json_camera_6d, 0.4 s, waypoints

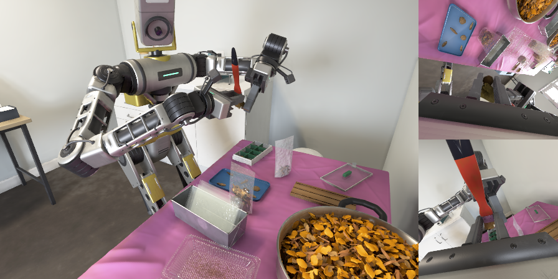R 78 -125 701, 71 -25 66, 68 50 -54, 25. L 118 -99 733, -41 91 -4, -18 -12 -98, 23. Base. Camera 520, -4 -91 -42
{"right": {"position": [0.078, -0.125, 0.701], "rotation": [0.196, -0.828, -0.526, 0.679, 0.502, -0.536], "gripper": 0.025}, "left": {"position": [0.118, -0.099, 0.733], "rotation": [0.896, 0.390, -0.213, -0.178, -0.124, -0.976], "gripper": 0.023}, "base": [0.000, 0.000, 0.000]}

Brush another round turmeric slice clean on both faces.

{"right": {"position": [0.078, -0.126, 0.699], "rotation": [0.189, -0.827, -0.529, 0.681, 0.499, -0.537], "gripper": 0.015}, "left": {"position": [0.118, -0.099, 0.733], "rotation": [0.895, 0.386, -0.224, -0.189, -0.126, -0.974], "gripper": 0.022}, "base": [0.000, 0.000, 0.000]}
